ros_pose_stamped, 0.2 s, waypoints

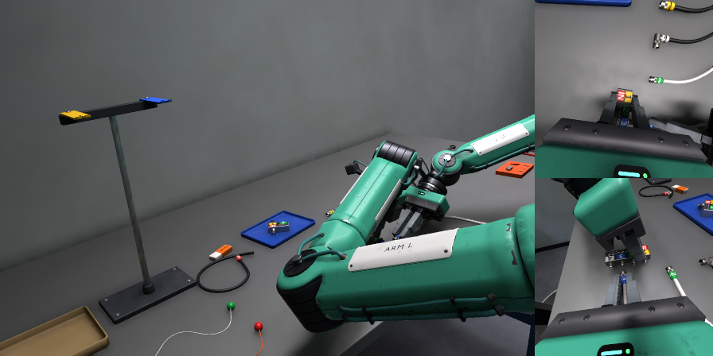R 579 -47 870, 0 82 -57, 100 0 0, 10. L 615 18 875, 31 0 -95, 0 -100 0, 27. Camera 17 700 1351, 78 -53 -33, -58 -81 -9
right_pose: {position: {x: 0.5786, y: -0.0466, z: 0.8697}, orientation: {x: -0.624, y: -0.627, z: -0.330, w: 0.328}}
right_gripper: {position: 0.0104}
left_pose: {position: {x: 0.6149, y: 0.0178, z: 0.8745}, orientation: {x: -0.987, y: 0.000, z: -0.160, w: 0.000}}
left_gripper: {position: 0.0271}

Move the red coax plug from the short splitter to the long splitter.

right_pose: {position: {x: 0.5781, y: -0.0420, z: 0.8694}, orientation: {x: -0.625, y: -0.628, z: -0.329, w: 0.326}}
right_gripper: {position: 0.0000}
left_pose: {position: {x: 0.6154, y: 0.0181, z: 0.8713}, orientation: {x: -0.987, y: 0.001, z: -0.158, w: 0.000}}
left_gripper: {position: 0.0004}
